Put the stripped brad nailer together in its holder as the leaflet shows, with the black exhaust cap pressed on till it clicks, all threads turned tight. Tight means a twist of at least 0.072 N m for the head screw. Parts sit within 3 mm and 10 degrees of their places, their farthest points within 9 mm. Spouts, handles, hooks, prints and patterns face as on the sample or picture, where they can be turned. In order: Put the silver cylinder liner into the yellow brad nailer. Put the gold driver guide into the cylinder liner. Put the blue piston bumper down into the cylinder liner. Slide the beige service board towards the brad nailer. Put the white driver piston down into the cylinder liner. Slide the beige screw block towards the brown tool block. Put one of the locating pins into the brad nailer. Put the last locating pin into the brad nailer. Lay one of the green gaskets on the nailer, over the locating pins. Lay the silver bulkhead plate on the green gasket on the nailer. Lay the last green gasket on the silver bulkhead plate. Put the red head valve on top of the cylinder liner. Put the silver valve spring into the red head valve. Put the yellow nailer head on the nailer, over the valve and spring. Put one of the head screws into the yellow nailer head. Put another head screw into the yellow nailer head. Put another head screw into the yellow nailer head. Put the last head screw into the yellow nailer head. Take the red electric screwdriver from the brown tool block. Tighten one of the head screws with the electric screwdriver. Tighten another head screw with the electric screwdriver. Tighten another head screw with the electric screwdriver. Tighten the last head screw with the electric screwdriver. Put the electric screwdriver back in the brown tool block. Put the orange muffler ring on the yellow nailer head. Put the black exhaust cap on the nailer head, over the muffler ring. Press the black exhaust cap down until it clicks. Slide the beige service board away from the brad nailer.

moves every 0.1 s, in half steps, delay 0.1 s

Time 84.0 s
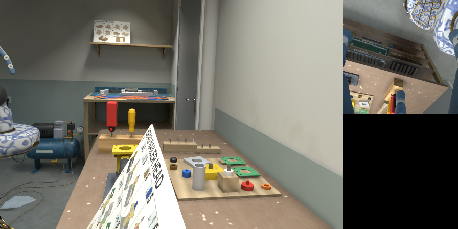C510 R331513506500600500503500600142t500418647i571541647m429541647e276462563

hold
E510510
E534533
E564560
E584579
E582577
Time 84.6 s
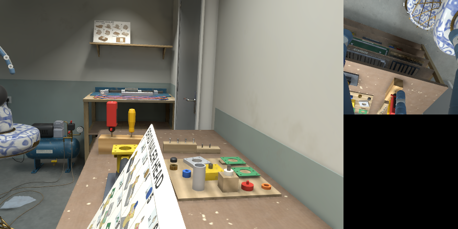C510 R331513506500600500503500600142t500418647i571541647m429541647e276462563

E558555
hold
hold
hold
hold
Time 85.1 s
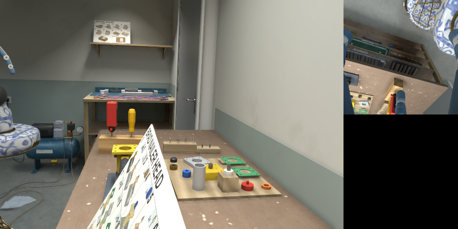C510 R331513506500600500503500600142t500418647i571541647m429541647e276462563

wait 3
R500490500e500490500
R500474500e500474500
R500460500e500460500
R500454500e500456500
R500454500e500456500
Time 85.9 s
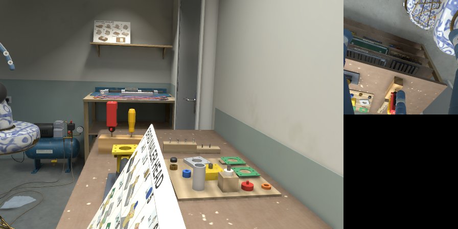C510 R331507506500600500503500600142t500418647i571541647m429541647e276455563

R500466500e500462500
R500484500
hold
hold
hold
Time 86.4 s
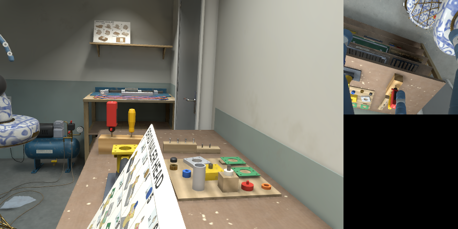C510 R331502506500600500503500600142t500418647i571541647m429541647e276450563

hold
B501498500
B505493502
B510486504
B515479505
B520471507
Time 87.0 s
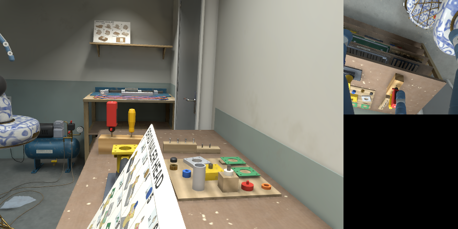C510 R333502504500600500503500600142t500418647i571541647m429541647e277450561

B525465509
B530458511
B533454511
B536448512
B538446513
